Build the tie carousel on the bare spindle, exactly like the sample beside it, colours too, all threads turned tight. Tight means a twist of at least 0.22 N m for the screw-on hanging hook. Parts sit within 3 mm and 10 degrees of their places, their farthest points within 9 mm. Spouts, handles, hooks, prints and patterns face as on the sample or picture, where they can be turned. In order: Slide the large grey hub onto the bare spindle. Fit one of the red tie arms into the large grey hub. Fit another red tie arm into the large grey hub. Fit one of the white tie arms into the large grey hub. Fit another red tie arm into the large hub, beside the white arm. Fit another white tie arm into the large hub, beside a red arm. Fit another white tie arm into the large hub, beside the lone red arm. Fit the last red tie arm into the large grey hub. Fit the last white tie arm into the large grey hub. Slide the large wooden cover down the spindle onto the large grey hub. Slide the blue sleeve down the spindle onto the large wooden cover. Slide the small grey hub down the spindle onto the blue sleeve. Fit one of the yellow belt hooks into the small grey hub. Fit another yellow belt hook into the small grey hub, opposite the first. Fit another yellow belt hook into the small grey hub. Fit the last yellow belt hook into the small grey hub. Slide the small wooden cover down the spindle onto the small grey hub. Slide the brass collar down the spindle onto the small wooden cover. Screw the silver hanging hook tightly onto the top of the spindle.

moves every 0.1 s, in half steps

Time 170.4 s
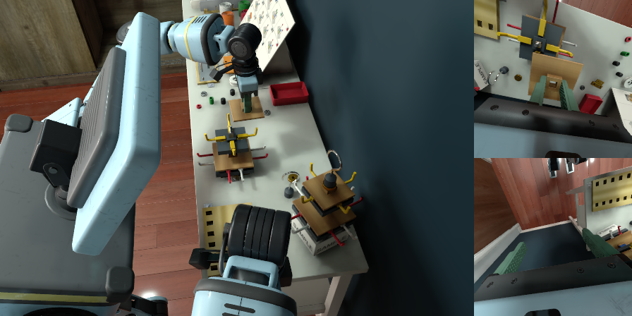C548 R506666319499600500487500599110e483627247 L502696473500600502485498599027e429654497

L440498431498504501500
L453516451
L474526472498502501500
L491520489
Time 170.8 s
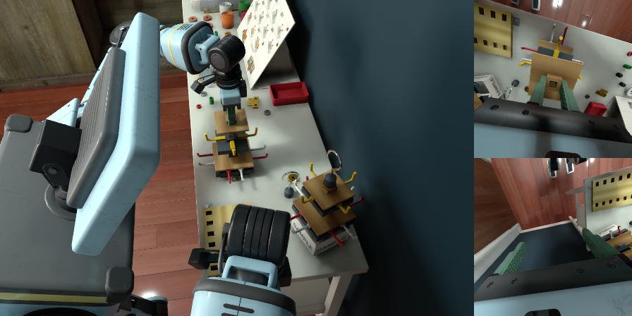C548 R506666319499600500487500599110e483627247 L492697463501600501487499599027e425656499

hold
hold
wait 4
L500502500
L500506500
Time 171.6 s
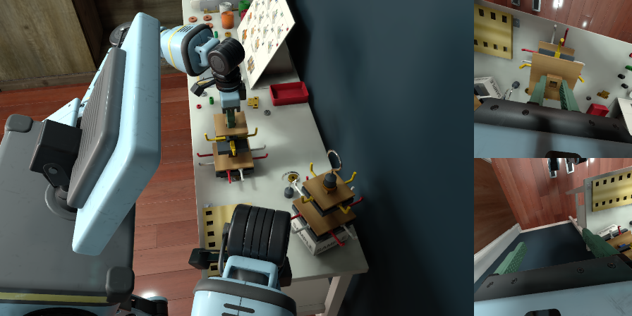C548 R506666319499600500487500599110e483627247 L492699462500600501487499599027e425656499

L500510500
L500512500
L500512500
L500512500
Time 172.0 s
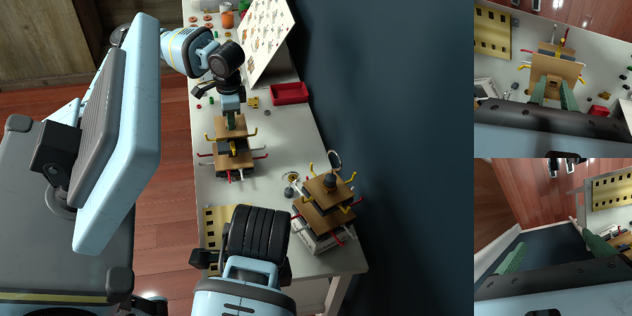C548 R506666319499600500487500599110e483627247 L492701462500600501487499599027e424657499

L500510500
L500510500
L500510500
L500510500
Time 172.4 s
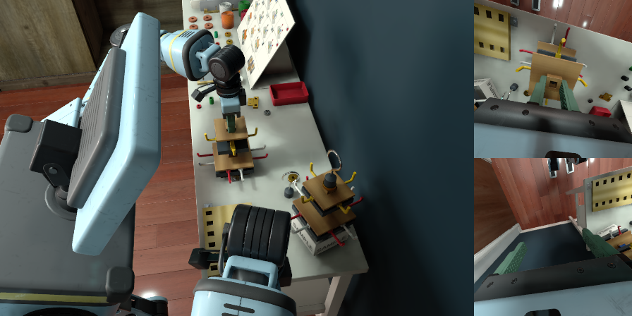C548 R506666319499600500487500599110e483627247 L492703462500600501487499599027e424658499

L500510500
L500512500
L500512500
L500510500
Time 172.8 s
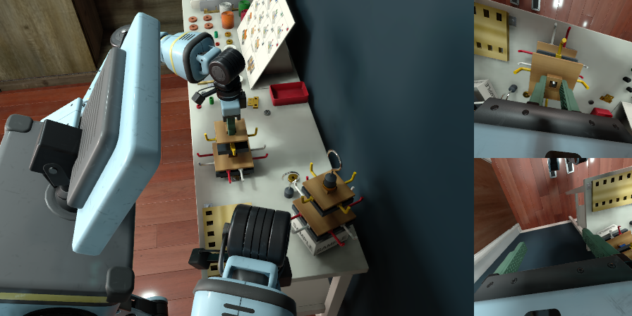C548 R506666319499600500487500599110e483627247 L492706462500600501487499599027e424659499

L500510500
L500512500
L500512500
L500510500
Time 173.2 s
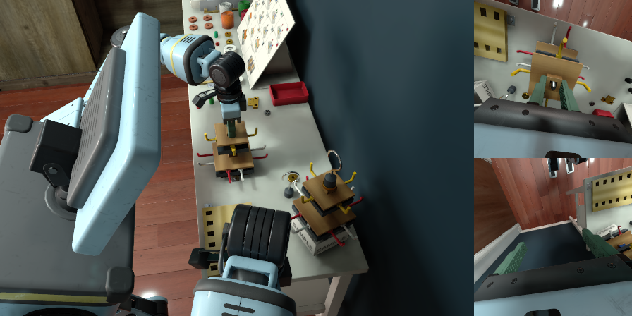C548 R506666319499600500487500599110e483627247 L492708462500600501487499599027e424659499

L500510500
L500512500
L500508500
hold
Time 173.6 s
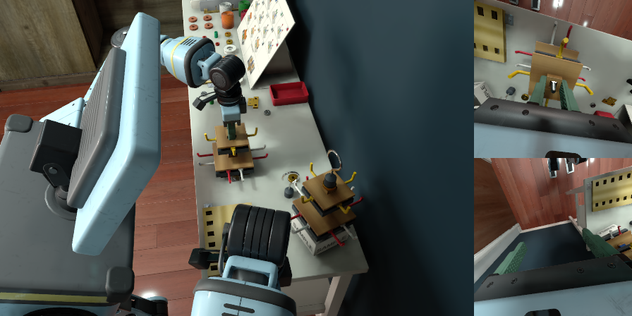C548 R506666319499600500487500599110e483627247 L492710462500600501487499599027e424660499

L500502500
hold
hold
L500502500500500500517
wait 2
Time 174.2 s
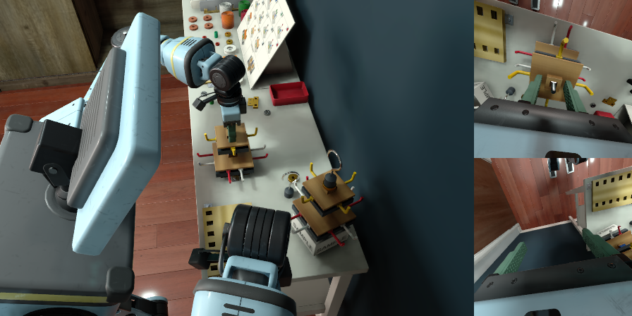C548 R506666319499600500487500599110e483627247 L492711462500600501487499599043e424660499

hold
L500490500
L500472500
L504450498e505478496
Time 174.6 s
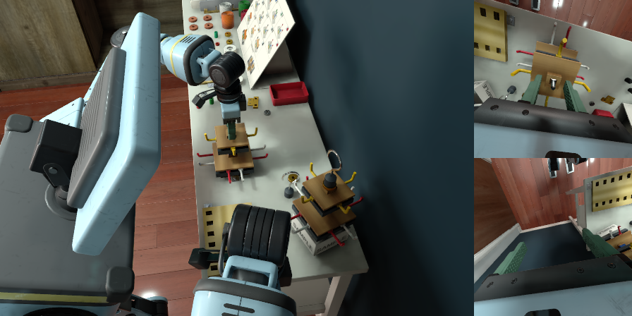C548 R506666319499600500487500599110e483627247 L492707462500600501487499599044e424659499

L510430498500498500500
L531434490500490500500
L565462479500478500500
L586494472500470500500
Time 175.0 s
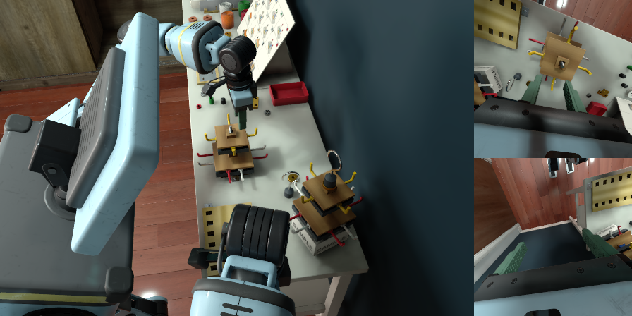C548 R505666319499600500487500599110e483627247 L501696459500600501476500597044e432652496

L591514469500466500500
L586534472500466500500
L577552476500466500500e570496466
L570566479501466497500e564502466
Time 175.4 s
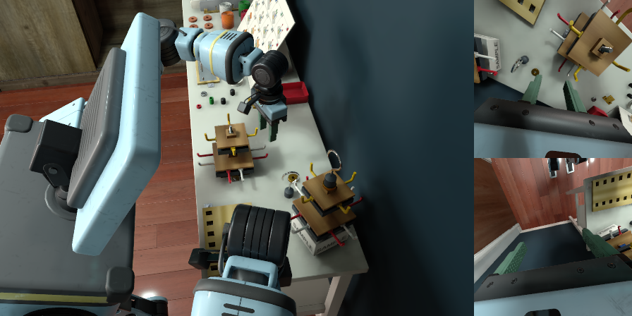C548 R506666319499600500487500599110e483627247 L519704453499600500453499588044e449649489

L564574482501466497500
L560580482499468498500
L556584483500468500500
L551582486500470500500
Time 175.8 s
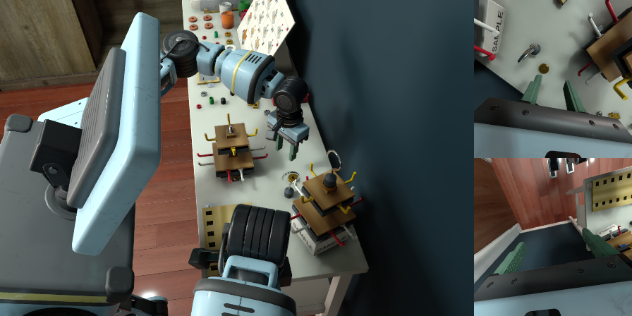C548 R506666319499600500487500599110e483627247 L532721448499600501433499574044e461654482

L544580486499474498500
L533570490501480497500e534524473
L517552494
L506530499
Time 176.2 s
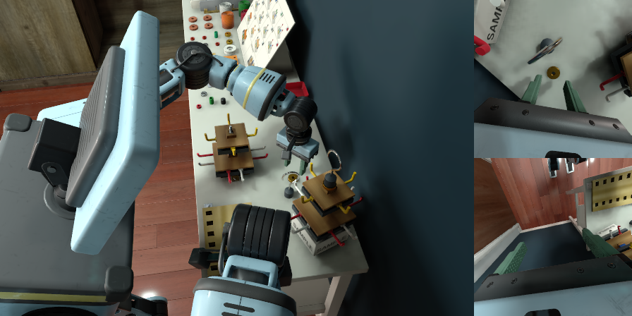C548 R506666319499600500487500599110e483627247 L538734446500600501425500566044e469660476

L500516500500498500500
L501502502
hold
hold
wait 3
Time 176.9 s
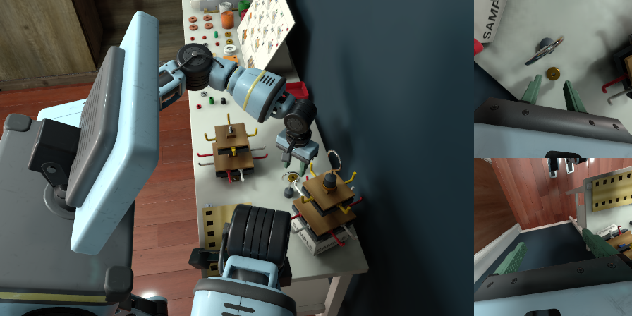C548 R506666319499600500487500599110e483627246 L538735446500600501424500565044e469661476

L499520498
L497540499
L498548501
L501540502
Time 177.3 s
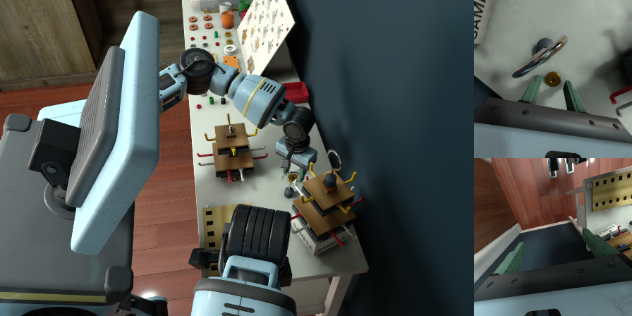C548 R506666319499600500487500599110e483627246 L538743446500600501424500565044e470664476

L500524500
L499508498
hold
hold
L500502500500502500460
